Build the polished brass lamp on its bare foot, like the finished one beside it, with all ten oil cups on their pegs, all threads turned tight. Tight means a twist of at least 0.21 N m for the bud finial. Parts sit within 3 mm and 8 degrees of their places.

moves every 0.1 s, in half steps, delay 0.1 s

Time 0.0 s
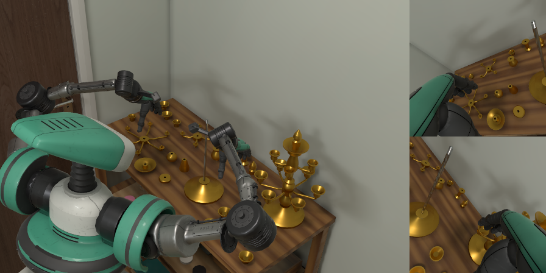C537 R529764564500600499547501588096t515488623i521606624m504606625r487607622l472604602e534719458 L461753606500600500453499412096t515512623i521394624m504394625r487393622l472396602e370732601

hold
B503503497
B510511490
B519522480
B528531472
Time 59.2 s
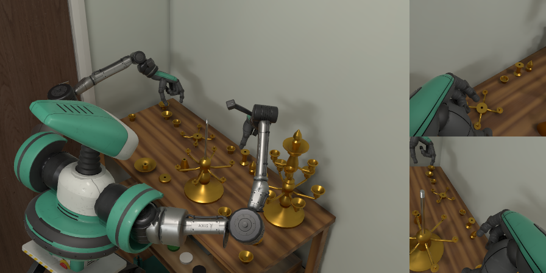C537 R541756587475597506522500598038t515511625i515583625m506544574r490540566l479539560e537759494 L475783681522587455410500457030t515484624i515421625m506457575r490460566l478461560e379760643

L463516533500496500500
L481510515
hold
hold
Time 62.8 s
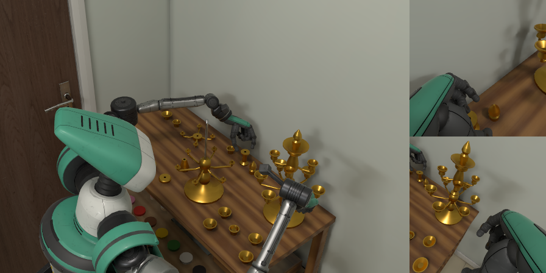C537 R567756506481597517565500576038t515511625i515583625m506544574r490540566l479539560e520759425 L548808641517586453406500467030t515484624i515421625m506457575r490460566l478461560e434768639

L506532531500484500500
L503512516
hold
hold
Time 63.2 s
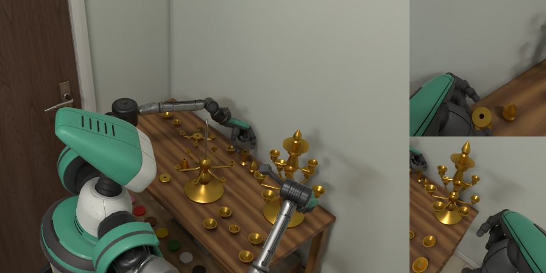C537 R567756506481597517565500576038t515511625i515583625m506544574r490540566l479539560e520759425 L549814647521586454409500458030t515484624i515421625m506457575r490460566l478461560e435770638

L500500498
hold
hold
L500518500
L502536500
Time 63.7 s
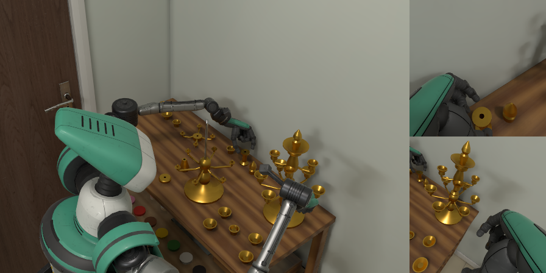C537 R567756506481597517565500576038t515511625i515583625m506544574r490540566l479539560e520759425 L549814647521586454409500458030t515484624i515421625m506457575r490460566l478461560e435770638

L502552500
L502552500500498500500t500497500i499503500
L500544502t500495500i499505500
L500528502t500495500i500505500
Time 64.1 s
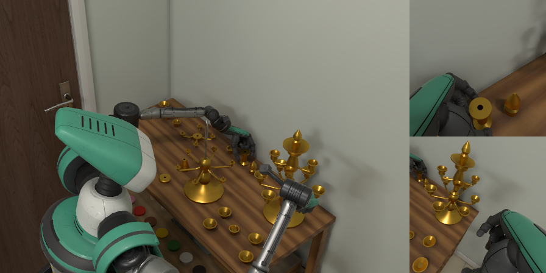C537 R567756506481597517565500576038t515511625i515583625m506544574r490540566l479539560e520759425 L550824647521586454409500458028t515483624i515423625m506457575r490460566l478461560e436774638

L500512500t500496500i500505500
Lt500496500i500505500
Lt500496500i500505500
L498500500t500496500i500505500
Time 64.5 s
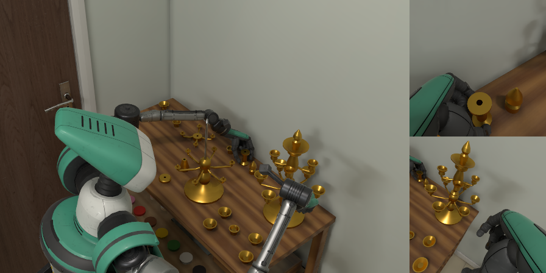C537 R567756506481597517565500576038t515511625i515583625m506544574r490540566l479539560e520759425 L550827647521586454409500458019t515478624i515429625m506457574r490460566l478461560e436775638

Lt500496500i500505500
Lt500496500i500505500
Lt500496500i500505500
Lt500496500i500505500
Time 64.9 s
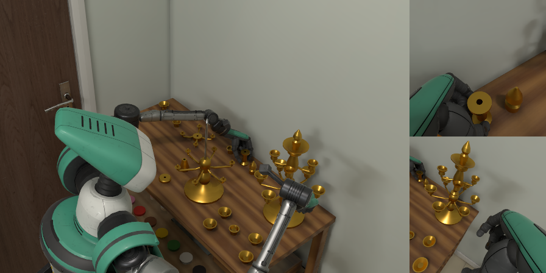C537 R567756506481597517565500576038t515511625i515583625m506544574r490540566l479539560e520759425 L549827647521586454409500458012t515473624i515435626m506457574r490460566l478461560e436775638

Lt500496500i501505500
Lt500496500i501506500
Lt500499500i500502500
Lt500490497i501510496m500500498r500500498l500500498
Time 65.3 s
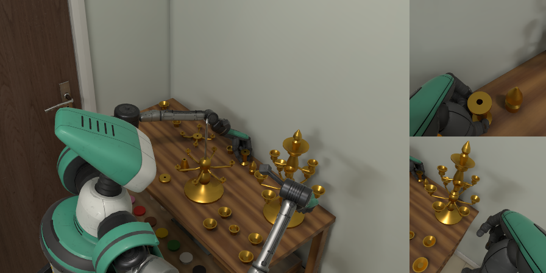C537 R567756506481597517565500576038t515511625i515583625m506544574r490540566l479539560e520759425 L549827647521586454409500458007t515470625i516439626m506457574r490460566l478461560e436775638

Lt502481493i503519492m500500497r500500497l501500497
Lt503475490i505524489m500500497r500500497
L498494500m500500497r500500497l501499497
L492478495t503475491i505524490m500500497r500500497
L485456489m500500497r500500497l500500498e477474508
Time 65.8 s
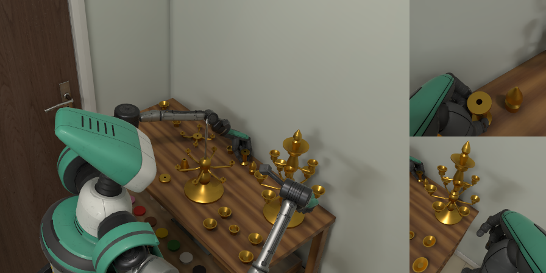C537 R567756506481597517565500576038t515511625i515583625m506544574r490540566l479539560e520759425 L549827647521586454409500458004t515468624i516441625m506456571r490460563l479461557e436775638

L476428480m500500497r500500497l500500498e465462511
L468408473500498500500
L463400467i505524489m500500497r500499497l500499498
L463398465
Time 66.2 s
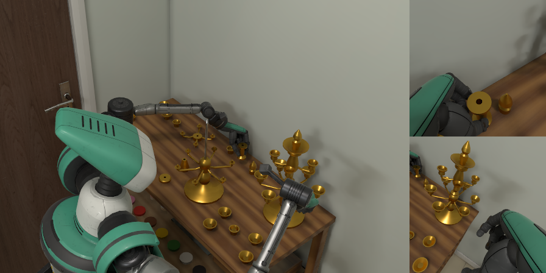C537 R567756506481597517565500576038t515511625i515583625m506544574r490540566l479539560e520759425 L545814644522587455410500457004t515468624i516441625m506456568r491460559l479460554e429769640

L465398465500500500500m500500497l500499498
L465398465m500500497r499499499e466468501
L465396465e472468500
L465394467e476470498
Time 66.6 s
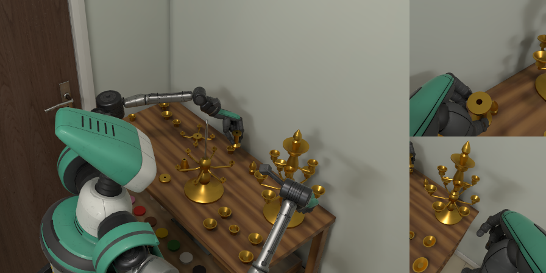C537 R567756506481597517565500576038t515511625i515583625m506544574r490540566l479539560e520759425 L538794637522587455410501456004t515468624i516441625m506456564r490459557l478459552e420763641

L462396469m500499499r500498499l500499499e480474498
L462396471e484474497
L461402467e486478497
L457402462e486474495
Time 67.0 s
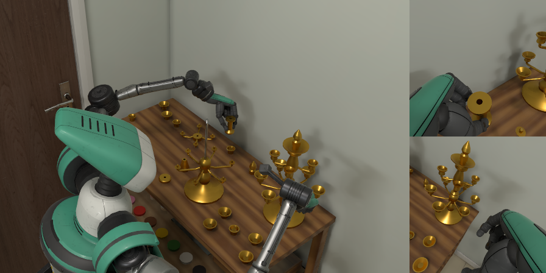C537 R567756506481597517565500576038t515511625i515583625m506544574r490540566l479539560e520759425 L530773630522587455410500456005t515468624i516441625m507455563r490457556l478458551e416757641

L453406456
L452410452
L450420446500502500500
L450432444500504500500
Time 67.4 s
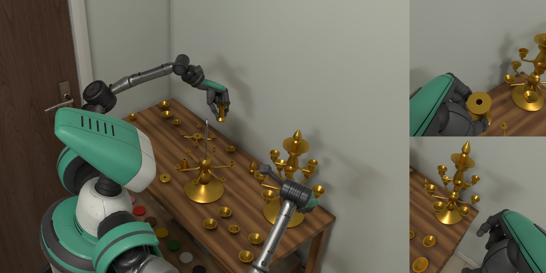C537 R567756506481597517565500576038t515511625i515583625m506544574r490540566l479539560e520759425 L521754622522587455410501456005t515468624i516441625m507455562r490457556l478458551e413752640

L460448453
L473464466
L485482481
hold
